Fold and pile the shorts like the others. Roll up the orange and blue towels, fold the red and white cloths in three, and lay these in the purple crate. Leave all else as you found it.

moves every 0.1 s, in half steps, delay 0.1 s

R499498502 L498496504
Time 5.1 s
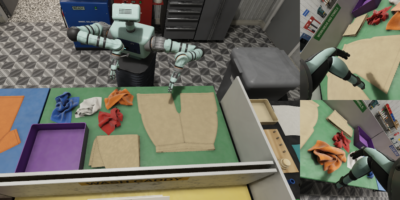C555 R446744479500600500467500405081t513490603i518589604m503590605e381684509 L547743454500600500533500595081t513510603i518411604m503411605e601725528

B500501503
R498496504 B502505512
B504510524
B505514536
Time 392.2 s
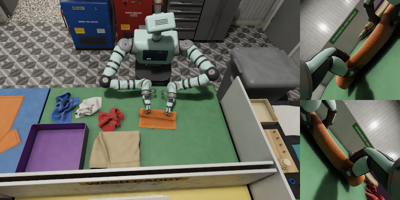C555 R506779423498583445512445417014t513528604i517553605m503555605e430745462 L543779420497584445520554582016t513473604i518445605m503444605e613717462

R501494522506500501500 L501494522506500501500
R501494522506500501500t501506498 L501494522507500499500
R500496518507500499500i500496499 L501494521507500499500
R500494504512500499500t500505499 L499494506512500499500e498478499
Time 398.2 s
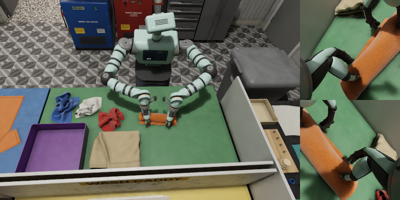C555 R505778407501597524512524404042t512512605i518567605m504567605e436731456 L543778406501597524520476595042t513488604i518433605m503434605e605709459

hold
hold
R500494504488500501500t500502500i500498500m500498500 L501494507487500500500t500498500i500502500m500501500
R500490509477500502500t500505500 L502490510475500501500t500495500
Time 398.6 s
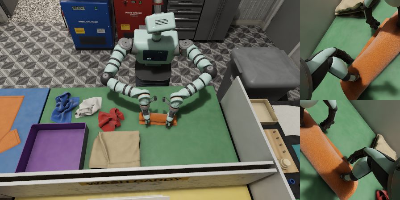C555 R505778407501597522511522403042t512512605i518567605m504567605e436731456 L543778405501597523520477595042t513488604i518433605m503434605e605709459

R499490513472500502500t500503500m500498500 L501488512471500502500t500497500i500502500m500502500
R499490511471500502500t500503500i500498500 L500490509471500502500t500497500i500502500
R500492509475500501500t501507499i499495499m500497499 L498494508476500500500t500494499i500505499m501503499e509502504
R501494507479500501500t500501500i500499500m500499500 L499494506480500500500t500499500i500501500m500501500e507502503
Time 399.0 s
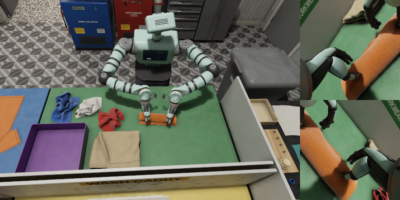C555 R505776409500600502511502401036t513516605i518564605m504565605e432732457 L543776406500600502520498598036t513484604i518436605m503435605e610708462

R499494506482500500500t500504500i500497500m500498500 L499494506482500500500t500496500i500503500m500502500
R499494506482500500500t500499500i500499500 L501494507484500501500t500502500i500500501
R501494507480500500500t500502500 L499494506481500502500t500498500i500502500
R501494507479500501500t500506499i500496500m500498500 L499494506481500502500t500501500i500501500
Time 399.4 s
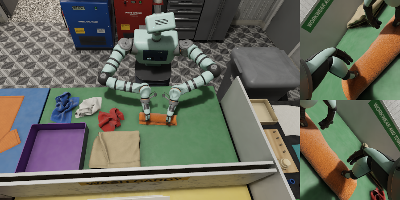C555 R505776409500599487511487401030t513519604i518561605m504562605e430733458 L543776407500599488520512597031t513482604i518438606m503438605e612709463

R500494509479500501500t500501500i500500501m500499500 L499494506482500500500i500500499m500501500
R501496507482500500500t500504500i500497500m500498500 L501496507484500501500t500499500i500502500m500502500
R499498506497500501500t500499500m500498500 L501498507497500501500i500502500m500501500
R499500506513500500500t500501500m500499500 L500500504512500499500t500494500i500504500m500501500
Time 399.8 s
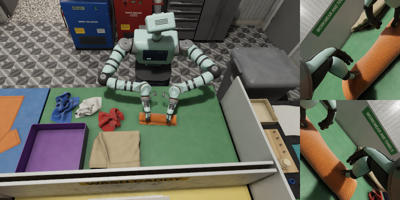C555 R505775410499597474511475404024t513523604i518559605m504561605e429736459 L543775408499597476520523595029t513481604i518440605m503439605e615712464

R498500504522500499500t500504499i500496499m500498500 L500500504521500497500t500497500i500503500m500504500
R500500504525500499500t500503500i500496500m500495500 L499500506525500499500t500497500i500504500
R500498504525500499500 L499500506522500499500m500505500e487482494
R500498504522500499500t500502501i500497501m500495500 L500498504519500498500i500501500m501500500
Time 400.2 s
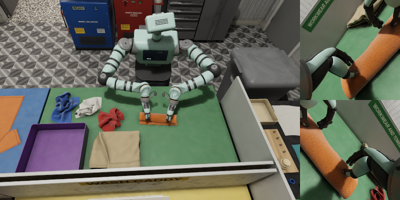C555 R505776411500600491511491401018t513525604i518554605m504557605e430734458 L543776409500600492520508598021t513477604i518444605m503443605e613709463

R501498503521500499500t499500500i500499500m500499500 L499498502519500498500t500494499i500503499m500501499
R499498502521500499500t500502499i500498499 L499498502520500500500t500492498i500505499m500501499
R498498504527500499500t500501499i500500499 L501496503524500500500t500495499i500503499
R498496504532500497500t500498500i500503500m500501500 L501494503528500498500t500504501i500496501m500498501
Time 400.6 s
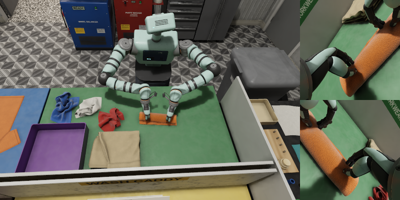C555 R505777412500600508511508401014t513527604i518552605m504555605e431732457 L543777409500600507520493598013t513472603i518448604m504444604e611706462

R501494503530500497500t500494501i500506501m500503500 L500496504528500498500t500510502i500492501m500496501
R500494504525500499500 L499496506525500499500t500508501i500494501m500497501
R499494506521500499500t500492500i500506500m500506500 L500494504521500499500t500509500i500493500m500495500
R499494506516500499500t500497500i500502500m500502500 L499494506516500499500t500503500i500498500m500499500
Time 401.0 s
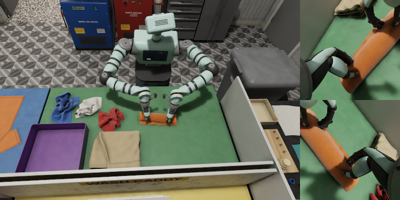C555 R505776413501596529512529405023t513522604i518557605m504558605e434730456 L543776410501596527520473594025t513479604i518442605m503441605e607705461

R501494507513500500500t500493500i500506500m500506500 L499494506513500500500t500507500i500494500m500494500
R501496507511500501500t500498500i500502500m500502500 L501496507512500499500t500503500i500498500m500498500
R500498509497500501500t500494500i500506500m500506500 L500498509498500499500t500506500i500494500m500494500
R499498511482500500500t500498500i500502500m500502500 L500498509484500501500t500502500i500498500m500498500e508492506
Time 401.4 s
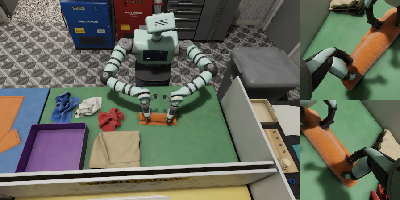C555 R506776414502593537512537408033t513517604i518562605m504562605e436729455 L543776412502593536520465591036t513485604i518437605m503437605e606705460

R501498512475500501500t500494500i500505500m500505500 L501500512478500501500t500505500i500495500m500495500
R501500512475500501500t500498500i500502500m500502500 L501500512478500501500t500502500i500498500m500498500
R499504511478500501500t500495500i500505500m500505500 L499502511479500501500t500504500i500496500m500496500
R499502511480500500500t500498500i500502500m500502500 L500502509481500502500t500502500i500498500m500498500
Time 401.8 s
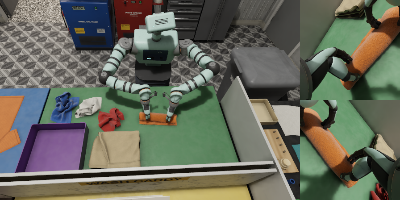C555 R506776416501598520511520403042t512512604i518567605m504567605e433729457 L543776413501598520520480596044t513489604i518432605m503432605e608703462

R500502509482500500500t500495500i500505500m500505500 L500502509482500500500t500504500i500496500m500496500
R500502509481500502500t500498500i500502500m500502500 L500502509482500500500t500502500i500498500m500498500
R499504511475500501500t500496500i500503500m500503500 L500504509475500501500t500503500i500497500m500497500
R499506511469500501500i500502500 L500506509469500501500
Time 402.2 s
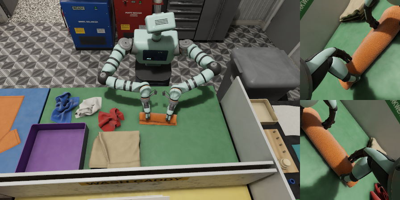C555 R506777417500600505511505401050t512508604i518571605m504571605e430731458 L543777414501600506520494598051t512492604i518429605m503429605e611704463

R500508509466502502500i500502500m500502500 L500508509466500502500t500502500i500498500m500498500
R500510509468502503500t500498500i500502500m500502500 L500508509466500502500t500502500i500498500m500498500
R501510507468500503500t500498500i500503500m500502500 L500510509468500503500t500503500i500498500m500498500
R501510507468500503500t500497500m500502500 L501510507468500503500i500498500m500498500
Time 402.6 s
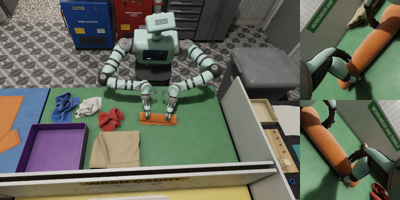C555 R506780417499598480511481402055t512505604i518573605m503574605e429736459 L543780415499598480520519596056t512495604i518426605m503426605e614710464

R501508507471500502500t500497500i500503500m500503500 L499510506471500502500t500503500i500497500m500497500e503538499
R501508507473500501500t500499500i500501500m500501500 L499508506473500501500t500501500i500499500m500499500e501532498
R500506504482500500500i500499500 L498504504480500500500i500501500m500501500
R499500502488500501500t501503500i500498500m500497500 L500502500488500501500t500497500i500503500m500503500
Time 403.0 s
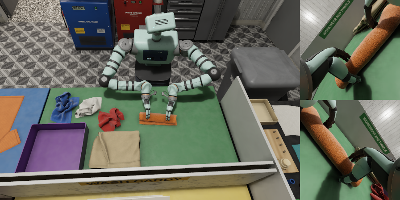C555 R506782418498592460511461409060t512503604i518576605m503576605e429743461 L543781415498592460520539590060t512497604i518424605m503424605e616718464

R500502496491500500500t501503500m500499500 L500504496491500500500t501496500m500501500
R499504493493500501500t501508500i500496500m500497500 L501504494491500500500t501491500i500505500m500502500
R498504495493500501500t501511500i500493500m500496500e501498498 L501504494491500500500t501488500i500507500m500504500
R497502496491500500500t501511500i500492500m500495500 L501502494491500500500t501492500
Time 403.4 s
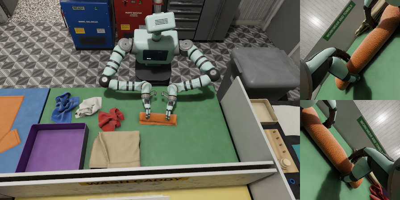C555 R506782417498589454511455412051t513509604i518572605m503573605e429745462 L543781415498589454519545587050t512490604i518428605m503426605e616721464

R499500497488500501500t500509499i500492499m500494499 L500500496491500500500t501491499i500507499m500506499
R501498498488500501500t500508499i500493499m500493499 L498498499489500499500t501492499i500507499m500506499
R500496500488500501500t500505499 L500498500487500500500t500495500m500506500
R498496499488500501500t500502500m500496500 L500498500488500501500t500498500i500503500
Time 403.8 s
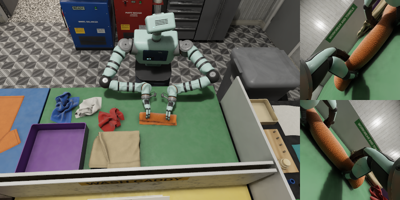C555 R506782416498585447512448415032t513520604i518563605m504566604e430746462 L543782413498585448520552583032t513480604i518437604m503433604e616724464

R499498497488500501500t500499500i500499500m500498500 L499498497488500501500t500501500i500500501
R499500497487500500500t499496501i500500501m500499501 L499498497487500500500t499504500
R499500497485500499500t499495501i500501501 L501500498485500499500t499505501i500499501
R498498499485500499500t499497500i500499500m500498500 L499500497484500501500t499503501i500501500m500502500e494514499
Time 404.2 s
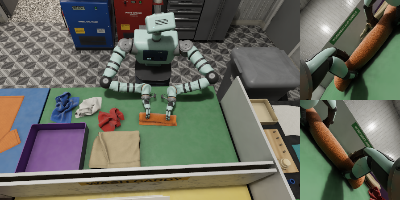C555 R506782415497579439512440421032t513519604i518563605m504564605e430748463 L543782412497580440519560578032t513481604i518437605m503436605e616728465

R498500499484500501500t500498500i500499500m500498500 L499500497484500501500t500501500m500500501
R499502497486500502500t500501500i500497500m500497500 L499502497485500499500t500496500i500504499m500501500
R500498496t500502500i500499500m500499500 L499500497t501492499i500507499m500503500
R500496496500500500500t500506499i500496499m500498499 L502496496500500500500t501490498i500507499m500504499
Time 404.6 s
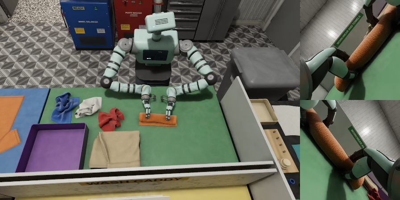C555 R505782414497573431512432428030t513519604i518561605m504562605e431750464 L543782411497573431519568571029t513479604i518439605m503437605e615731465

R499494497504500500500t500510498i500493498m500497499 L501492498504500500500t500491498i500506499m500504499
R500490500505500498500 L500492500506500501500i500505499m500504499
R500490500507500499500t501507499m500497500 L498490499507500499500t500495499i500505499
R499492497507500499500i500496500e500484491 L499490497507500499500t500495499m500503500
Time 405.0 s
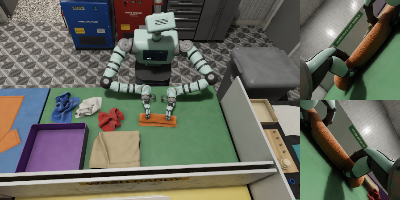C555 R506781413497575434512435425021t513525603i518557604m504560605e430749463 L543781411497575434519565573018t513473603i518444605m503441604e615730465

R498494499504500500500t501505499m500497499 Li499505499
Rt500506499i500495499m500497499 L499496502502500501500t500494499
Ri499494499m500496499 L499496502i500505499m500503499
Li500506499
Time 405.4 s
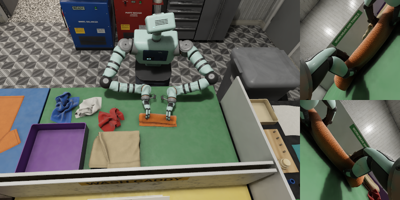C555 R505781413497577436512437423019t513526603i518557605m504558605e430747462 L543781410497577436519563575016t513472603i517445605m503442605e615728465

Rt500506499 Lt500494498
Ri500494499m500497500 Lm500503500
Rt501507498
Rm500496499 Lt500494499
Ri500494498 Lt500495499
R499492502503500499500t500506499 L501492503503500499500t500496499i500504499
R500484500509500500500t500505499i500495499 L500484500509500500500t500497500i500503500m500501500
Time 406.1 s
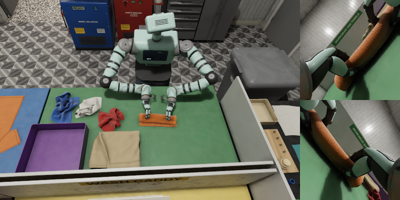C555 R505781413497577436512437423016t513527603i518555605m503557605e430747462 L543781410497577436519563575015t513473604i518446605m503444605e615728465

R499474497515500501500 L500476500516500499500t500498500i500502500
R499468497521500499500 L500472500519500498500t499499500e497456496
R499466497523500498500t500505499 L499468497521500499500e497448496
R498464495523500498500t500504499i500497499m500498500 L499464497522500499500
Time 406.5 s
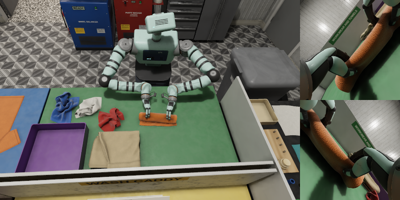C555 R505776412498585447512447416017t513526604i518555605m503556605e429743461 L543776410498584446520553582017t514474604i518445606m503444605e616722464

R499460493524500500500t500503499 L499460497525500499500t499499500
R498456490524498500500t500503500i500498500m500499500 L500458496525498499500i500502500
R496452485524496500500t500502500i500499500e494446490 L497454492522496499500
R491448481522494499500 L493450486521494499500
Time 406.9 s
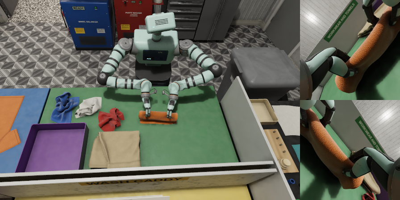C555 R505768410498593463512464408019t513524605i518555605m503556605e429735459 L543768409499593462519537591019t513476605i518445606m503444605e616710465

R488444474520490500500 L490446480520492500500
R480444466520490500500 L483444474520490500500e466450493
R477444460520490500500t499502499 L480444468520490500500
R477444456518490500500 L477444465520490500500
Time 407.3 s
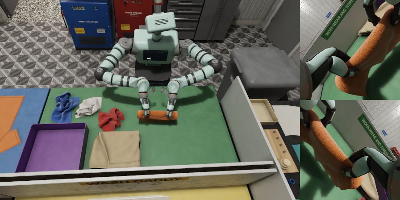C555 R502757404500598478519479404019t514524605i518555605m503556605e426723459 L540757404500597477513523596019t513476605i518445606m503444605e611700464

R477448456518492500500 L476448462520490500500
R477452456518492500500 L477452460518492500500
R478458458513494500500t499503500 L477456465513494500500
R479462459t499504500 L478460467506496501500
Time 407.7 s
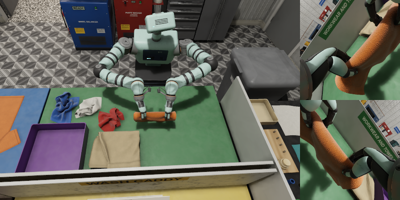C555 R497746394501600492525492404020t513523605i518555605m503556605e427715458 L535747396501600491506508599019t513476605i518446606m503444605e601693461

R479468461i499498500 L480464468
R479470464497500501500 L480470468
R481474465m500498500 L481474469
R481478465 L483476470
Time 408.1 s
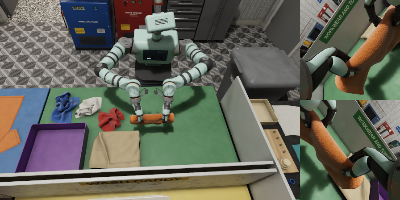C555 R492740385501600493526493404019t513524605i517555606m503556605e429713457 L530740388501600493505506600019t513476605i518446606m503444605e593692459

R484480468 L484480473
R486482473 L484482477
R491486482 L487486485
R496492494 L495492496
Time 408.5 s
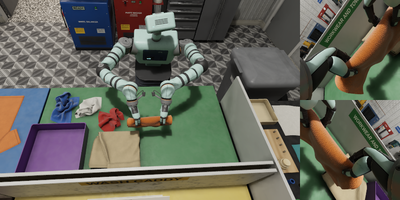C555 R489737378501600493526493404019t513523605i517555606m503555606e432711456 L526737382501600494505506600019t513476605i518446606m503444605e585693457

R499496502
hold
hold
hold
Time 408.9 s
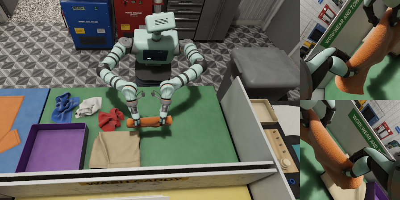C555 R489736377501600493526493404019t513523605i517555606m503555606e433711456 L526736381501600493505507600019t513476605i518446606m503444605e584693457

hold
hold
L503496504
Rt500503499
hold
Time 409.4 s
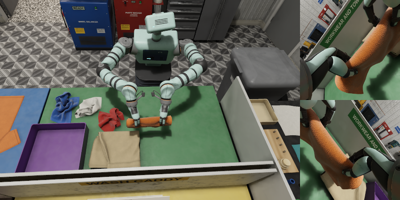C555 R489736377501600493526493404019t513523605i517555606m503555606e433711456 L526736381501600493505507600019t513476605i518446606m503444605e584693457

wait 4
B500496500
B501489500
B501481499
B502474499
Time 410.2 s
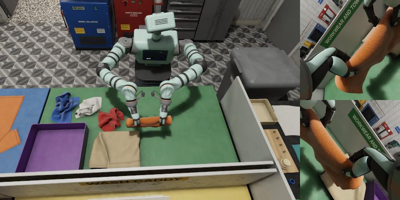C555 R488736377500600493526493404019t513523605i517555606m503555606e430711456 L525736381500600493505507600019t513476605i518446606m503444605e582693457

B502467499
B503459498
B503453498
B504448498
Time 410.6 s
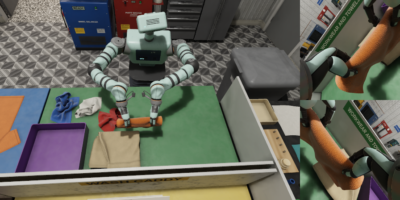C555 R472736376500600493525493404019t513523605i517555606m503555606e416711455 L510737380500600493505507600019t513476605i518446606m503444605e568693455

B504443498
B504438497
B504435497
B505433497
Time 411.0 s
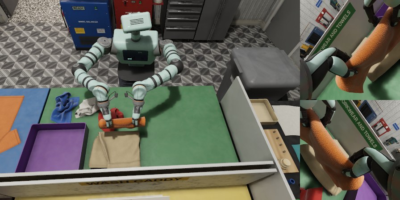C555 R446736374500600493525493403019t513523605i517555606m503555606e390711454 L484737378500600493506507600019t513476605i518446606m503444605e542693453

B505431497
B504430497
B504430498
B505431498
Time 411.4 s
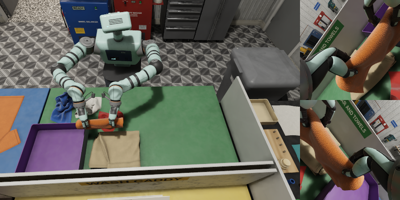C555 R414737372501600493524493403019t513523605i517555606m503555606e359711452 L451737375501600493507507600019t513476605i518446606m503444605e511693450

B505433497
B504435497
B504438497
B504443498
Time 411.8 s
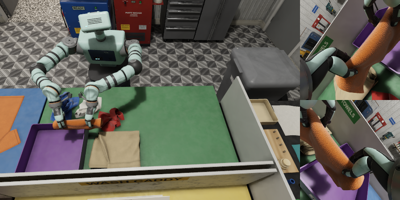C555 R382737371501600493523493403019t513523605i517555606m503555606e329711451 L420737373501600493508507599019t513476605i518446606m503444605e480693448

B504448498
B503453498
B503459498
B502466499
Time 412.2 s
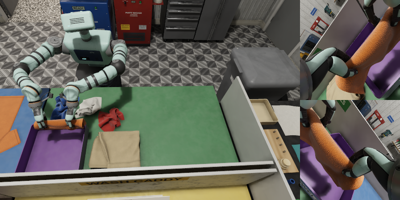C555 R357737370501600493522493403019t513523605i517555606m503555606e304711450 L395736372501600493508507599019t513476605i518446606m503444605e456693446

B502473499
B501481499
B501489500
hold
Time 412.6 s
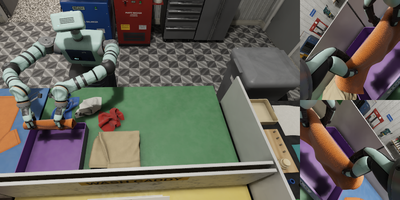C555 R344737369501600493522493403019t513523605i517555606m503555606e292711450 L382736372501600493509507599019t513476605i518446606m503444605e444693445

hold
hold
hold
hold
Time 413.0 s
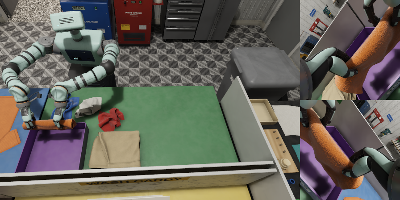C555 R344736369500600493522493403019t513523605i517555606m503555606e291711450 L382737371500600493509507599019t513476605i518446606m503444605e443693445

hold
hold
hold
R503496504
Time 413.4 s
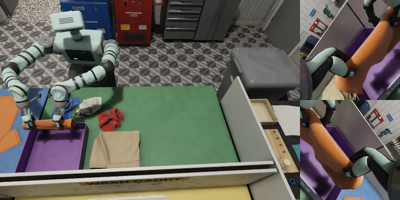C555 R344736369501600493522493403019t513523605i517555606m503555606e291711450 L381736372501600493509507599019t513476605i518446606m503444605e443693445

hold
hold
R502502501 L502502501
R504508497 L504510495
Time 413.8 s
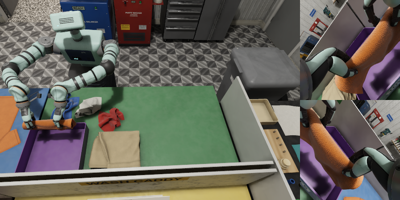C555 R344737369501600493522493403019t513523605i517555606m503555606e291711450 L382737371501600493509507599019t513476605i518446606m503444605e443693445

R505514494 L506516492
R507520490 L506518492
R507522490 L506520492
R504522491 L506524492
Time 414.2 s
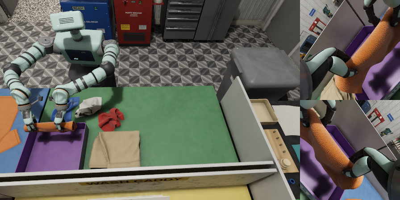C555 R345741367501600493522493403019t513523605i517555606m503555606e293713449 L383741369501600493509507599019t513476605i518446606m503444605e442695444

R504526491 L504526491
R506528492 L504528491
R504530491 L504530491
R503532493500500500500 L503532493
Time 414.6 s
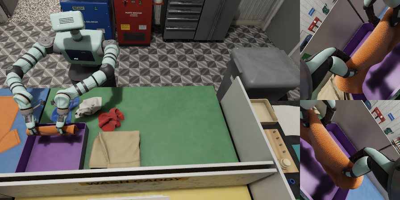C555 R346748364500600493522493403019t513523605i517555606m503555606e295717448 L384748366501600493509507599019t513476605i518446606m503444605e442700443

R503534495502500501500 L503534495502500501500
R503536495504500500500 L503536495504500500500
R501538494506500501500 L503538495506500501500
R500538496506500501500 L502540496506500501500
